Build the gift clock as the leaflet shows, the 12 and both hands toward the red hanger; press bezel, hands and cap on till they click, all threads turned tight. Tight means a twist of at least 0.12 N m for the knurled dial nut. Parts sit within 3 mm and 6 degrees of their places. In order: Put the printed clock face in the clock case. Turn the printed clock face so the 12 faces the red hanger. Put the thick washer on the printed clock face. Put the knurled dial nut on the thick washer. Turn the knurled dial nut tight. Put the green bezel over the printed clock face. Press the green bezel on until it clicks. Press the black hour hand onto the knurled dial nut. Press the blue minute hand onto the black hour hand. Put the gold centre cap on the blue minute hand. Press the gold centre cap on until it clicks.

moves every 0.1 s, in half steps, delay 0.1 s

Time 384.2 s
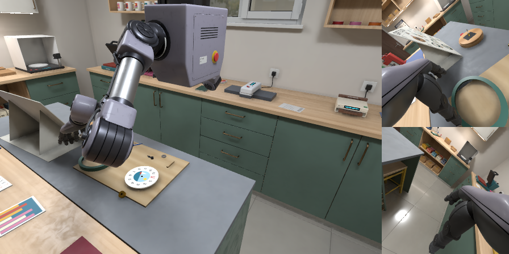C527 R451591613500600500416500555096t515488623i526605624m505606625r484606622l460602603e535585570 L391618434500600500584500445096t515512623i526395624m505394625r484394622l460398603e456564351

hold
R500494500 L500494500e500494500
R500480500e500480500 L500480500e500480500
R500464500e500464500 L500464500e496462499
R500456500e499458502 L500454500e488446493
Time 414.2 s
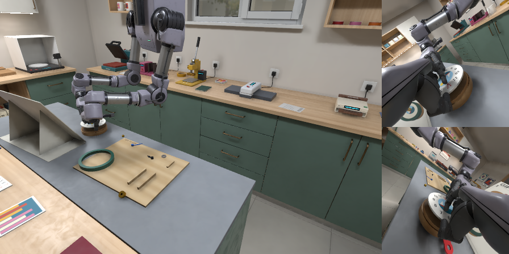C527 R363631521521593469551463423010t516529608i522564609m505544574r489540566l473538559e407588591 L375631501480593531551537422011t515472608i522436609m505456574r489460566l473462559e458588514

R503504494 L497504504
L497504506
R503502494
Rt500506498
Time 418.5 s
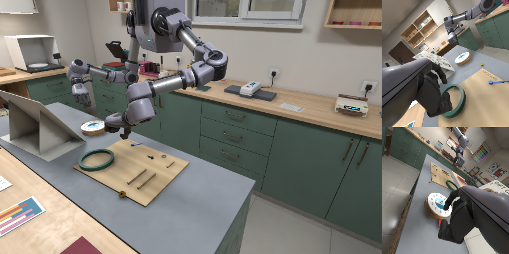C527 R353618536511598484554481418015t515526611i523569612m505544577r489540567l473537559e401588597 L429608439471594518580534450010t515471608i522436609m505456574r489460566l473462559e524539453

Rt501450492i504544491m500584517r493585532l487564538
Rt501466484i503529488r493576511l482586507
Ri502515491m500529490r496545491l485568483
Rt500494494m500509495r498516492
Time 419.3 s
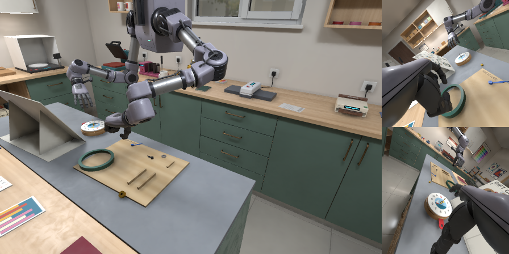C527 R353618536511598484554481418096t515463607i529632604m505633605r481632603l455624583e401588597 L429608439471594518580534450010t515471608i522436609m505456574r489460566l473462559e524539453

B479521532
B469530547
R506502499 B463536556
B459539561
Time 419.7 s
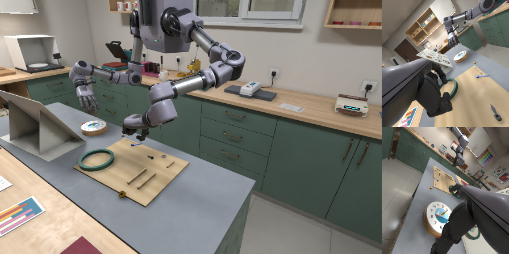C527 R364618527512598485559481422096t515463607i529632604m505633605r481633602l455625582e411588590 L446608436470594516583534456010t515471608i522436609m505456574r489460566l473462559e545539458

B460538560
B465532552
R495498502499500502500 B474525540
B484516525
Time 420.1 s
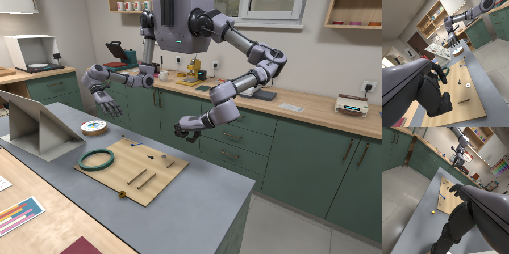C527 R401618506515598488574481435096t515463607i529632604m505633605r481633602l455625582e432588578 L500608433468594510590534473010t515471608i522436609m505456574r489460566l473462559e587539472

B494506510
hold
hold
hold
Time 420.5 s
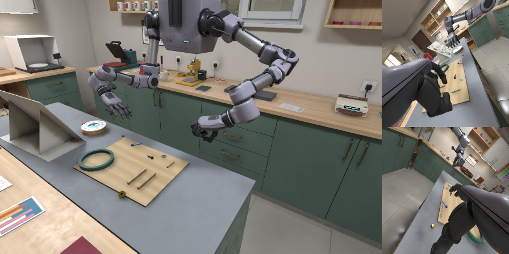C527 R409618503515598488577481439096t515463607i529632604m505633605r481633602l455625582e437588576 L512608434467594508591534477010t515471608i522436609m505456574r489460566l473462559e598539477

hold
hold
R482500504502500501500i500498502m500498502r500498502l501498503
R462500507503500504500t500503502i499495505m500495505r501495505l501496506
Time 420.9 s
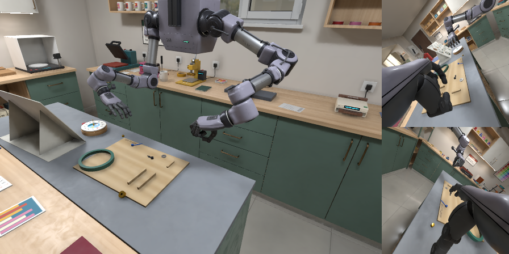C527 R409618503515598488577481439096t515463607i529632604m505633605r481633602l455625582e437588576 L511608434467594508591534477010t515471608i522436609m505456574r489460566l473462559e597539477

R441498511505500507500
R429500513507500508500i499495504m500496504r500496504
R411500517507500508500t500502501m500498500
R401498519508500511500t500507505i500495503m500497501
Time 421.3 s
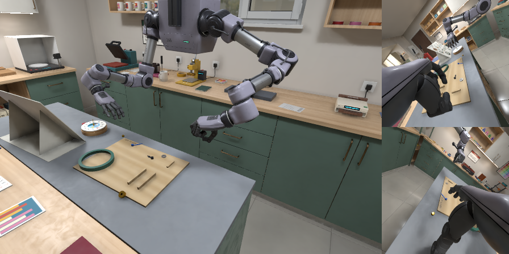C527 R397618505511599492577486438096t515465609i528627609m505628610r482628607l456621587e427586577 L511608434467594508591534477010t515471608i522436609m505456574r489460566l473462559e597539477

R398498519509500512500t500501500i500500501m500499500r500499500
R404502518509500512500t500504503i500498502m500498502
R423518515507500508500t500497498i500502499m500501500
R453536511504500505500m500501500
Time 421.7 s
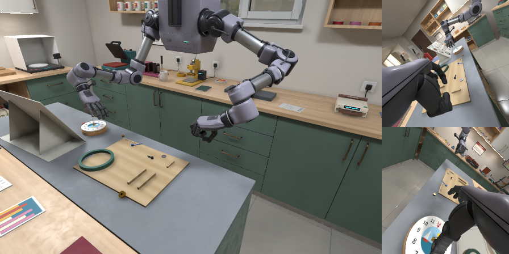C527 R378618509504600498578495438096t515469611i528625611m505626611r482627608l456621587e411580576 L511608434467594508591534477010t515471608i522436609m505456574r489460566l473462559e597539477

R482540504
R496532500t500499499
R500518500
R502508501
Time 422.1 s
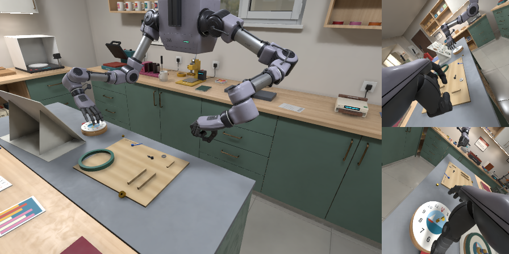C527 R369625511502600501578499438096t515467610i528626610m505627611r482627607l456621587e408578575 L511608434467594508591534477010t515471608i522436609m505456574r489460566l473462559e597539477

hold
hold
hold
R501514498499500502500
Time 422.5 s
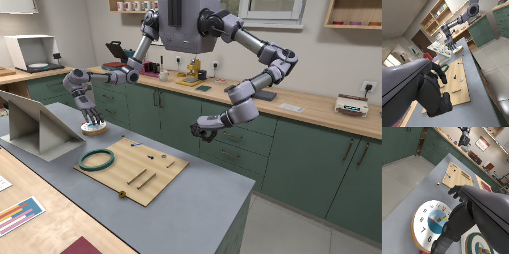C527 R369626511501600501578499438096t515466610i528626610m505627611r482627607l456621587e408579575 L511608434467594508591534477010t515471608i522436609m505456574r489460566l473462559e597539477

R501528498
R503532499
R501528498
R500524500
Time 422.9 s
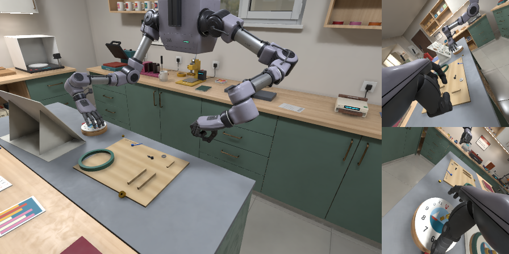C527 R369632511501600500578500438096t515466610i528626610m505627611r482627607l456621587e409579574 L511608434467594508591534477010t515471608i522436609m505456574r489460566l473462559e597539477

R500516500
hold
R500502500
hold
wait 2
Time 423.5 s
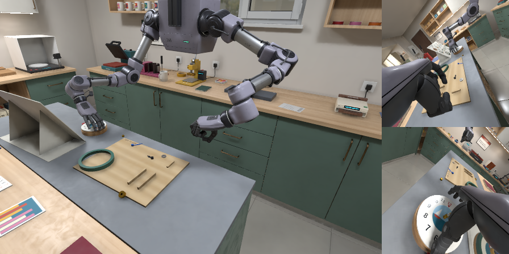C527 R369635511501600500578500438096t515466610i528626610m505627611r482627607l456621587e409579573 L511608434467594508591534477010t515471608i522436609m505456574r489460566l473462559e597539477

hold
hold
R499500502
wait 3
Rt500503503i500496503m500497503r500497503l501498503
Rt500506506i499493506m500493506r501494505l501495506
Rt500510508i499490508m500490508r501491508l502492508
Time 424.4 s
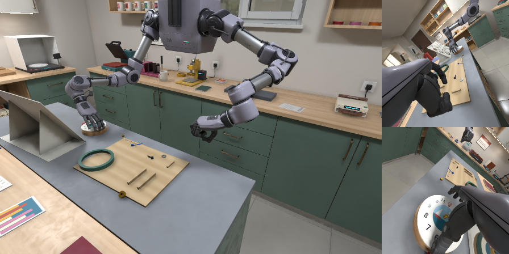C527 R369635511501600500578500438096t515467610i528626610m505627611r482627607l456621587e409579574 L511608434467594508591534477010t515471608i522436609m505456574r489460566l473462559e597539477

Rt500511507i499490508m500489508r501489508l502490509
Rt500503502i500498500m500500499r501494504l501495505
Rt500495498i500497501m500499500r500498501l500499500
Rt500495497i500495502m500498501r500498501l500499501
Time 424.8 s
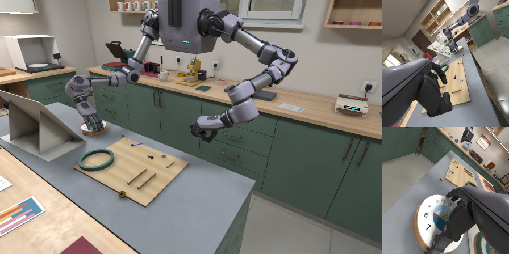C527 R369635511501600500578500438096t515476618i527616619m505617620r483615617l458611597e409579574 L511608434467594508591534477010t515471608i522436609m505456574r489460566l473462559e597539477

Rt500500499i499494504m500495503l500499501
R500500500500522500500r500495503l501496503
R498502499502560501500t500503501i500495502r501494503l501495504
R499502502502586501500
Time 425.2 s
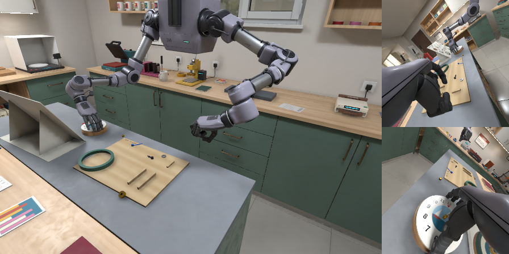C527 R369635511501600500574500432096t515474616i527613620m505615620r483613618l459608599e410580575 L511608433467594508591534477010t515471608i522436609m505456574r489460566l473462559e597539477

R499502502500596500500r500497502
R499500502499596502500
R499500502499598502500
R501502503499596502500
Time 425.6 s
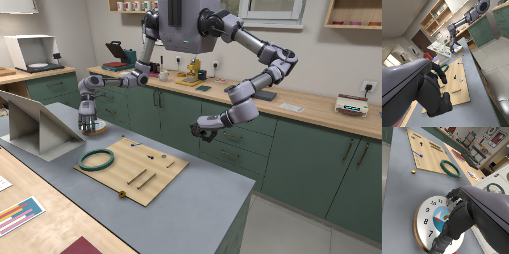C527 R369635511501600501514501401096t515474616i527612620m505614620r484608621l460604602e422587587 L511608434467594508591534477010t515471608i522436609m505456574r489460566l473462559e597539477

R499502502499596502500
R502500501499574502500r500499500
R502500501501534503500
Rt500501501
